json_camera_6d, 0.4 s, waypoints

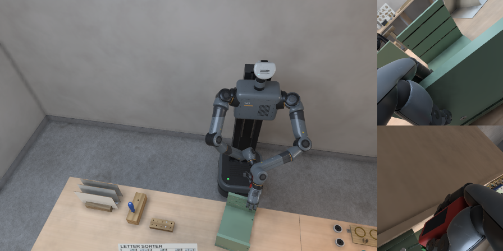R 451 403 1911, -33 74 -58, 84 51 18, 35, tips 17 21 123, 26 71 125, 6 73 124, -14 66 121. L 383 489 1736, 4 64 76, 33 -73 60, 22, tips 17 -28 124, 25 -66 124, 6 -67 124, -14 -65 121. Base. Camera 1778, -4 -64 -77
{"right": {"position": [0.451, 0.403, 1.911], "rotation": [-0.429, 0.428, 0.796, 0.839, 0.514, 0.176], "gripper": 0.035, "thumb": [0.017, 0.021, 0.123], "index": [0.026, 0.071, 0.125], "middle": [0.006, 0.073, 0.124], "ring": [-0.014, 0.066, 0.121]}, "left": {"position": [0.383, 0.489, 1.736], "rotation": [-0.942, -0.230, 0.244, 0.333, -0.729, 0.598], "gripper": 0.022, "thumb": [0.017, -0.028, 0.124], "index": [0.025, -0.066, 0.124], "middle": [0.006, -0.067, 0.124], "ring": [-0.014, -0.065, 0.121]}, "base": [0.000, 0.000, 0.000]}

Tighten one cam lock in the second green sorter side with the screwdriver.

{"right": {"position": [0.451, 0.403, 1.911], "rotation": [-0.429, 0.428, 0.796, 0.840, 0.514, 0.176], "gripper": 0.020, "thumb": [0.022, 0.064, 0.106], "index": [0.023, 0.039, 0.113], "middle": [0.006, 0.052, 0.115], "ring": [-0.016, 0.066, 0.121]}, "left": {"position": [0.383, 0.488, 1.736], "rotation": [-0.942, -0.230, 0.244, 0.333, -0.729, 0.598], "gripper": 0.000, "thumb": [0.017, -0.035, 0.124], "index": [0.025, -0.060, 0.125], "middle": [0.006, -0.060, 0.124], "ring": [-0.014, -0.062, 0.121]}, "base": [0.000, 0.000, 0.000]}
